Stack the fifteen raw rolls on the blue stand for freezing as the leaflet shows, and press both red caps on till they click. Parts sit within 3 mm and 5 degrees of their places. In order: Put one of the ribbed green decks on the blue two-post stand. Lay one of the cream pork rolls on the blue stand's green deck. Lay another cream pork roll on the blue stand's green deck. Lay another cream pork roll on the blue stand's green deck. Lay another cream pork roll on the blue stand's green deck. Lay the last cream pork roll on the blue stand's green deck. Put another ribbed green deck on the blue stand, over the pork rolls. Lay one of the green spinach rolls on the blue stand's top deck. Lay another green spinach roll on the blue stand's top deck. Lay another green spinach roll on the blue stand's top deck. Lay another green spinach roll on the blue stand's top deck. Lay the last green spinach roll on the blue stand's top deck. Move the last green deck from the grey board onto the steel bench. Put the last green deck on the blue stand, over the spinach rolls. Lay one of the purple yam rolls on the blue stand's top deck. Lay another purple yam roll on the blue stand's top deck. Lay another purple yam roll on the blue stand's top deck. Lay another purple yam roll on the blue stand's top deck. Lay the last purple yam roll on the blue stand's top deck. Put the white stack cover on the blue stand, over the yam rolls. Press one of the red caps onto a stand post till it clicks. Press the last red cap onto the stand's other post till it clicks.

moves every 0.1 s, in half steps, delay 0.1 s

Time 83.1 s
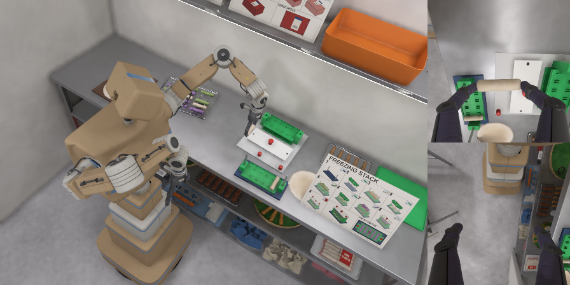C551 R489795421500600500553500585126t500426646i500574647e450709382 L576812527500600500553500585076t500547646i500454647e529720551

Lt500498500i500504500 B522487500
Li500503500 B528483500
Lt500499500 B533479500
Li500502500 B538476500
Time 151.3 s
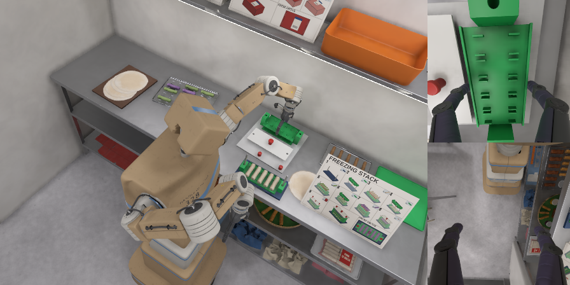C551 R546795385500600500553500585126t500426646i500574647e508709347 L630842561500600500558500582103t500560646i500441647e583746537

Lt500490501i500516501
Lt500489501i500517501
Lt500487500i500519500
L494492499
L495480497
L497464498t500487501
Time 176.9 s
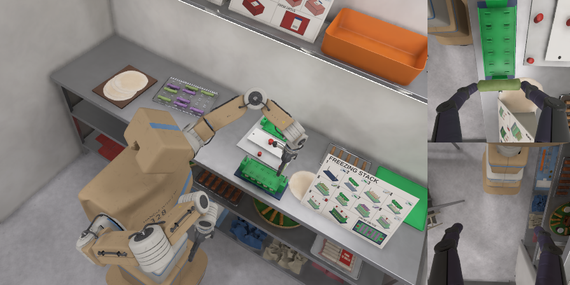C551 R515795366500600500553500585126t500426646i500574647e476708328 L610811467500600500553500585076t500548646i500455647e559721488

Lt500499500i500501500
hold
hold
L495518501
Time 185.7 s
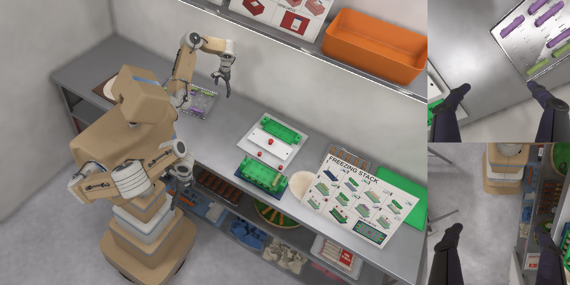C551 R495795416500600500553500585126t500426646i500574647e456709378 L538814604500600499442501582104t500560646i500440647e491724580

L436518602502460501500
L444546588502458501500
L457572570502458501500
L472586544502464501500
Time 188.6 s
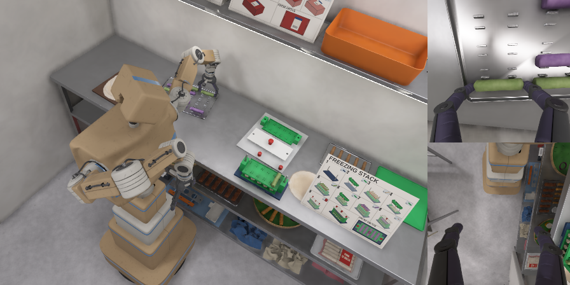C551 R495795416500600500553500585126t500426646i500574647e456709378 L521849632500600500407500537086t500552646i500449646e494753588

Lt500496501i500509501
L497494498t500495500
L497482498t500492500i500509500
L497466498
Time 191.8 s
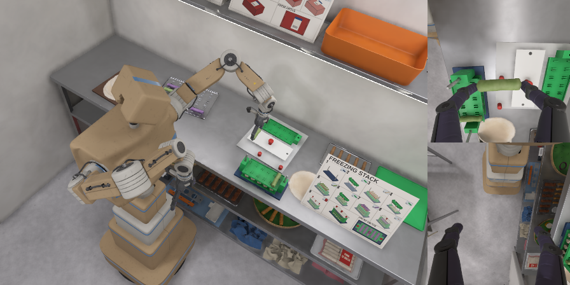C551 R495795416500600500553500585126t500426646i500574647e456708378 L584812520499600500553500585075t500547646i500455646e537719543

hold
Lt500499500i500502500
L496496502
Li500501500
hold
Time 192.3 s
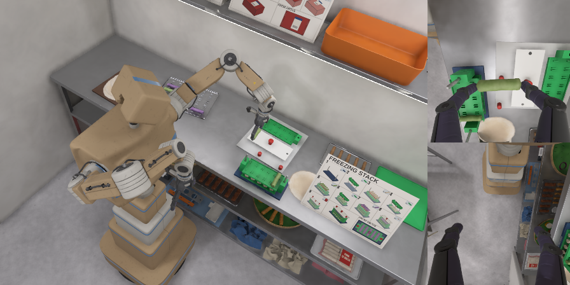C551 R495795416500600500553500585126t500426646i500574647e456709378 L584812521500600500553500585076t500548646i500455646e536719544

hold
Lt500499500 B501499500
B507495500
Lt500498500i500503500 B516489501
Lt500497500i500504500 B524482501
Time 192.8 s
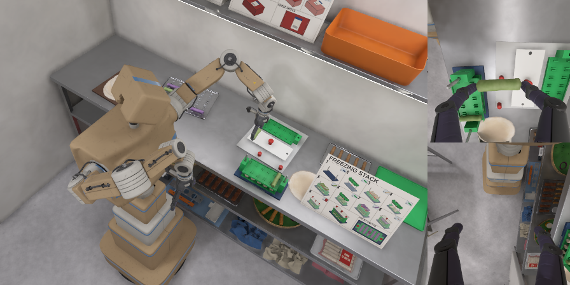C551 R495795415500600500553501585126t500426646i500574647e456709376 L584812520500600500553500585077t500548646i500454646e537719542

Li500505500 B530477501
B536473501
B540471501
Li500504500 B542469501
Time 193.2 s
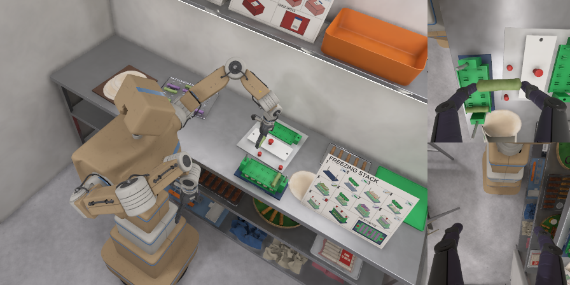C551 R501796400500600500553500585126t500426646i500574647e462709362 L590812505500600500553500585077t500548646i500454646e542719528

B541469500
Li500503500 B540470500
Lt500498500 B537473501
B533476501
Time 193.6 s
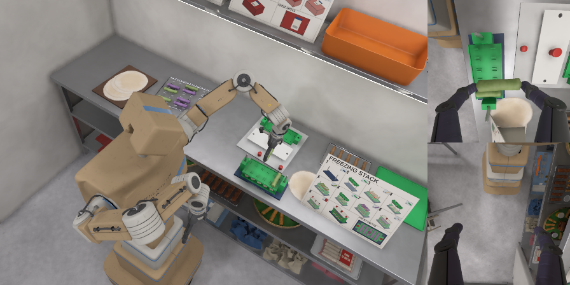C551 R509795380500600500553500585126t500426646i500574647e470709342 L597812486500600500552500585077t500548646i500454646e550719509

B525481500
B517487500
B508494501
hold
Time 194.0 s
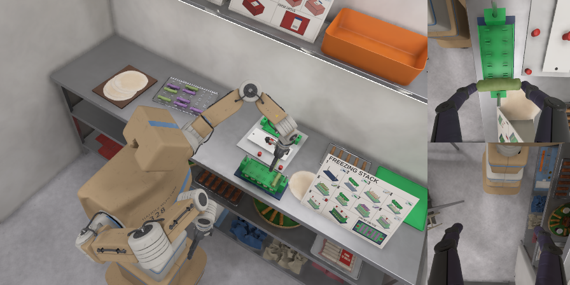C551 R514796367500600500553500585126t500426646i500574647e476708330 L603812473500600500552500585077t500548646i500454646e555719496

hold
hold
hold
hold
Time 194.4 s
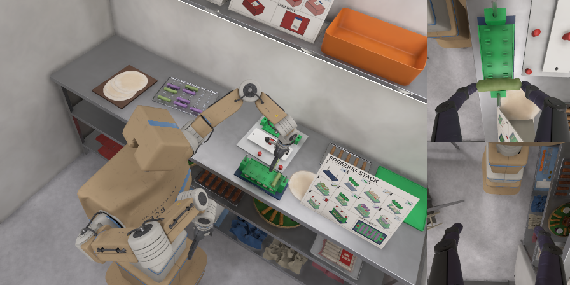C551 R514795368500600500552501585126t500426646i500574647e476708329 L602812473500600500552500585077t500548646i500454646e555719496

hold
hold
hold
hold
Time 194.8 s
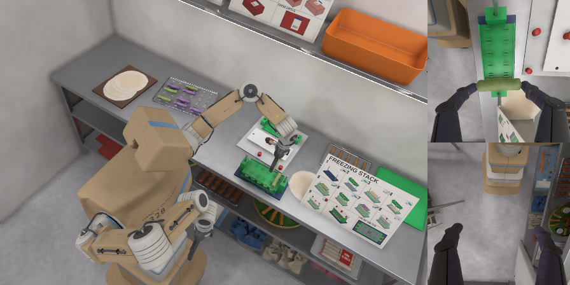C551 R514795367500600500552500585126t500426646i500574647e476709329 L603812473500600500552500585077t500548646i500454646e555719496

hold
L497516498
L497540498
L497562498
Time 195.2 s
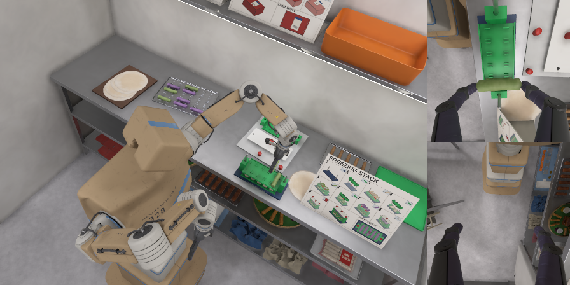C551 R514795367500600500552500585126t500426646i500574647e476709329 L602814473500600500552500585077t500548646i500454646e555720496

L497570498
L497558498
L497540498
L497520498499502497500
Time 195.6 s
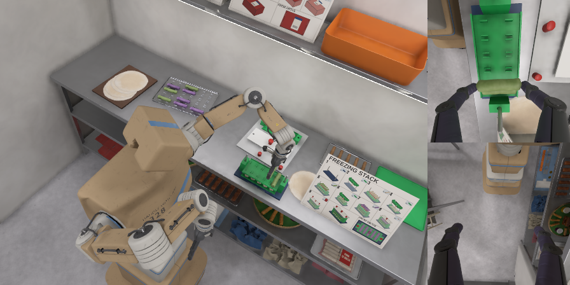C551 R515795367500600500552500585126t500426646i500574647e476709329 L603828472499600500552500585077t500548646i500454646e560727495

L496510500
L496504500
hold
L497498501
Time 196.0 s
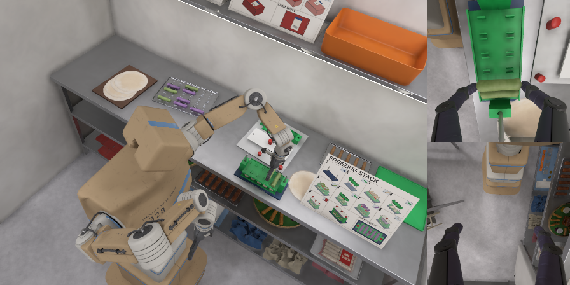C551 R514795367500600500552500585126t500426646i500574647e476708329 L602831472500600500553500585077t500548646i500454646e561729495

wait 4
L497496498
hold
L497496498
hold
hold
L496512500500498500500
L496526500
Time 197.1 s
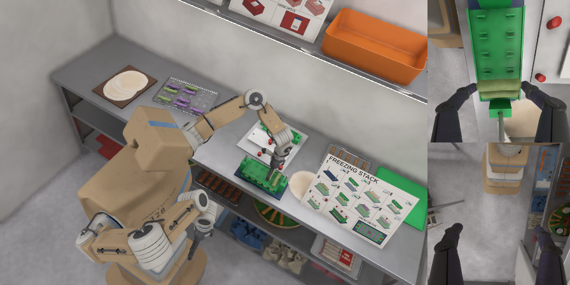C551 R514795367500600500552500585126t500426646i500574647e476709329 L602831472500600500553500585077t500548646i500454646e561729495

L496528500
L497520498
L497510498
hold
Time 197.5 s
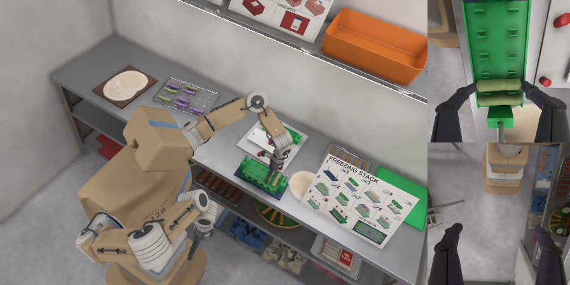C551 R514795367500600500552500585126t500426646i500574647e476709329 L602837472500600500552500585077t500548646i500454646e563732495

hold
L497496501t500499500i500501500
L497494501t500499500i500499500
Lt500502500i500498500
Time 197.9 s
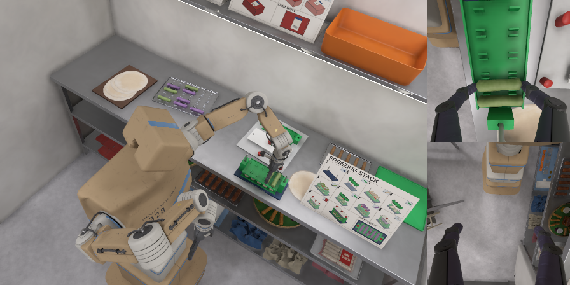C551 R514795367500600500552500585126t500426646i500574647e476709329 L602837472500600500552500585077t500548646i500454646e563733495

L497494498t500505500i500496500
L497494498t500511500i500489500
L497490498t500512500i500488500
L497476501t500508500
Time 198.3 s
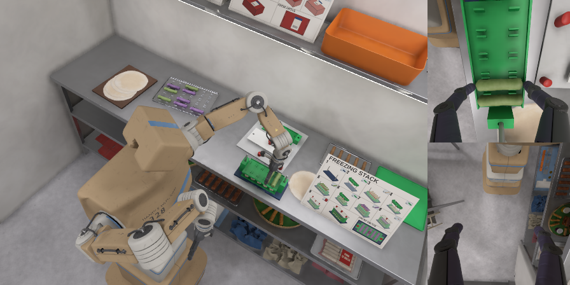C551 R514795367500600500552500585126t500426646i500574647e476709329 L602837472500600500552500585092t500555646i500447647e563732495

L497458501t500503500
L497434501
L496416500
L496414500
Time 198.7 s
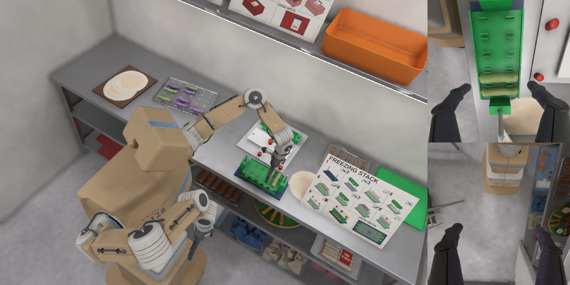C551 R514795367500600500552500585126t500426646i500574647e476709329 L602827472501600500552500585103t500561646i500440646e560728496

L497424498
L498442499
L497462501
L497478501
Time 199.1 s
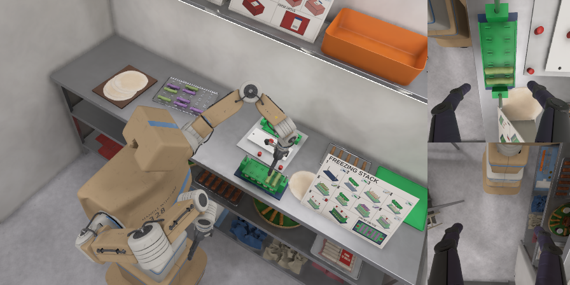C551 R514795367500600500552500585126t500426646i500574647e476709329 L602813472500600500552500585104t500561646i500440646e556720496

hold
hold
hold
B498501500
B491504500
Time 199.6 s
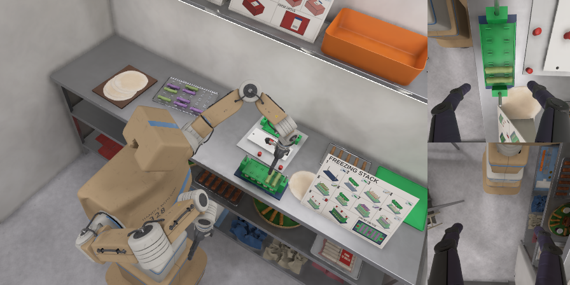C551 R514795367500600500552500585126t500426646i500574647e476709329 L602812472500600500552500585104t500561646i500440646e555719495

B481509500
B471513499
B463517499
B455521499
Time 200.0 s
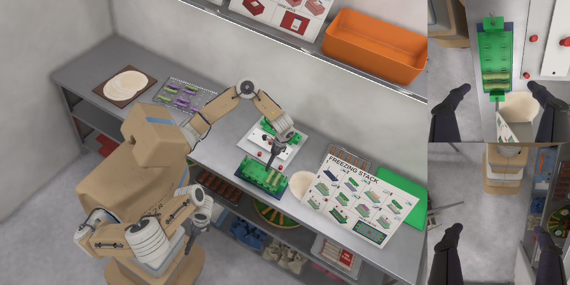C551 R510795374500600500552500585126t500426646i500574647e471708336 L598812479500600500552500585104t500561646i500440646e550719503

L497496498 B449524499
B444526499
B441527499
B441527499
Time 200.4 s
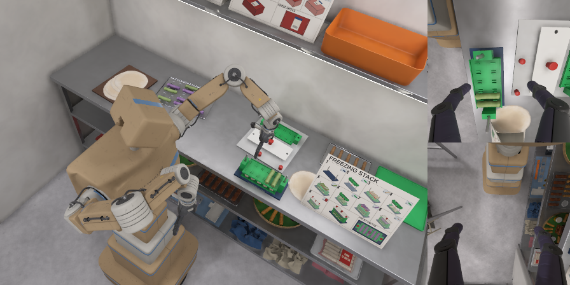C551 R497795393500600500553500585126t500426646i500574647e458708355 L585812498500600500553500585104t500561646i500440646e538719522

B441527499
B445525499
B452522499
B457520499
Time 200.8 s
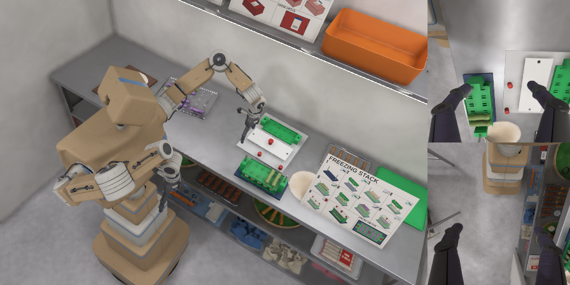C551 R482795416500600500553500585126t500426646i500574647e443709377 L570811520500600500553500585104t500561646i500440646e523719543

B465516499
B474512500
B485507500
hold
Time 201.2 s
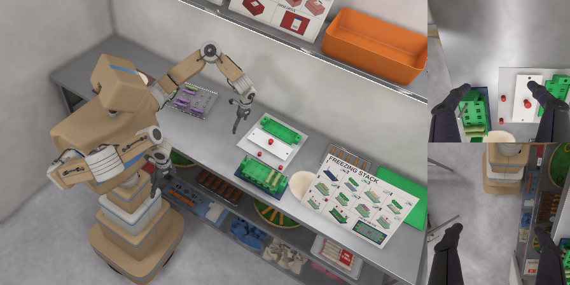C551 R473795429500600500553500585126t500426646i500574647e434709391 L561811533500600500553500585104t500561646i500440646e515719556

hold
hold
hold
hold
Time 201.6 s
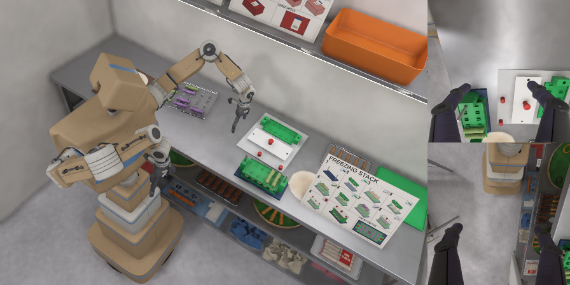C551 R472796430499600500553500585126t500426646i500574647e433709392 L561812534500600500553500585104t500561646i500440646e514719558

L484496521500492500500
R497498498 L472498541500482500500
L456498569500472500500
L443498592500464500500
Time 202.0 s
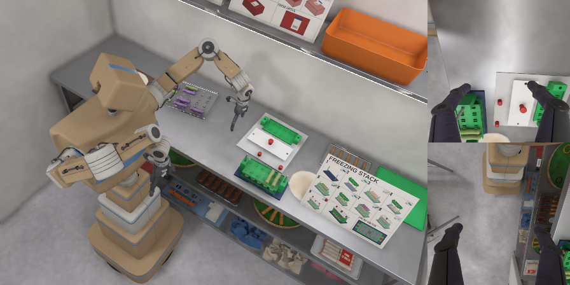C551 R472795430500600500553500585126t500426646i500574647e433709392 L558812539500600500548500588104t500561646i500440646e511719563

L432500606500456500500
L429500607502454501500e432518578
L429500607502454501500e425500558
L428500609503454502500e422494547
